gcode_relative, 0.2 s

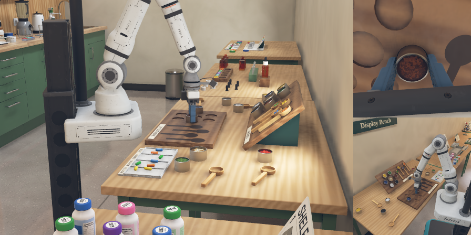R 381 -44 36, 0 0 -100, -6 -100 0, 47. Base. Camera 57 -1883 541, 13 96 -26, 99 -14 -1

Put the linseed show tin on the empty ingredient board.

G91 G1 X0.2 Y0.3 Z-0.9 A0.0 B0.0 C0.0 S71.6
